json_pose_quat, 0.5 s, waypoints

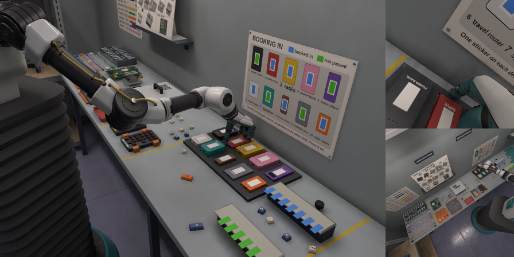R 453 -639 28, 2 2 -100, 84 -54 1, 86, tips 15 -5 125, 23 93 128, 7 100 126, -10 43 56, -22 42 51. Base. Camera -514 -957 634, 77 41 -49, 47 -88 1
{"arm": {"position": [0.453, -0.639, 0.028], "rotation": [0.003, -0.877, -0.481, -0.012], "gripper": 0.086, "thumb": [0.015, -0.005, 0.125], "index": [0.023, 0.093, 0.128], "middle": [0.007, 0.100, 0.126], "ring": [-0.010, 0.043, 0.056], "little": [-0.022, 0.042, 0.051]}, "base": [0.000, 0.000, 0.000]}

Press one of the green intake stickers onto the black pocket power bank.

{"arm": {"position": [0.453, -0.638, 0.079], "rotation": [-0.002, -0.869, -0.494, -0.001], "gripper": 0.094, "thumb": [0.015, -0.008, 0.124], "index": [0.023, 0.101, 0.126], "middle": [0.007, 0.103, 0.126], "ring": [-0.010, 0.041, 0.060], "little": [-0.022, 0.041, 0.055]}}
